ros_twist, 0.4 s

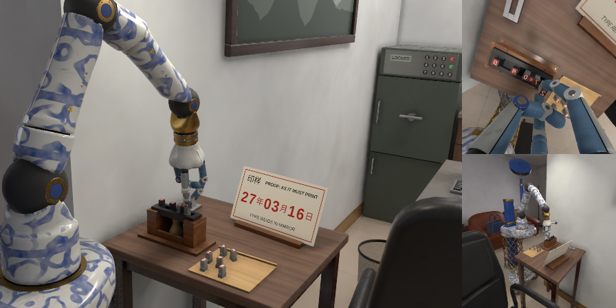R 487 -70 143, 13 2 -99, -15 -99 -4, 24, tips 0 29 102, 14 7 149, -13 8 149. Base. Camera -551 -672 608, 87 41 -28, 43 -90 3

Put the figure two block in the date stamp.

twist: {linear: {x: 0.001, y: 0.004, z: -0.039}, angular: {x: 0.00, y: 0.01, z: -0.01}}
gripper: {position: 0.009}
thumb: {thumb_x: 0.000, thumb_y: 0.000, thumb_z: 0.000}
index: {index_x: 0.000, index_y: 0.000, index_z: 0.000}
middle: {middle_x: 0.000, middle_y: 0.000, middle_z: 0.000}
cmd_vel: {linear: {x: 0.000, y: 0.000}, angular: {z: 0.000}}
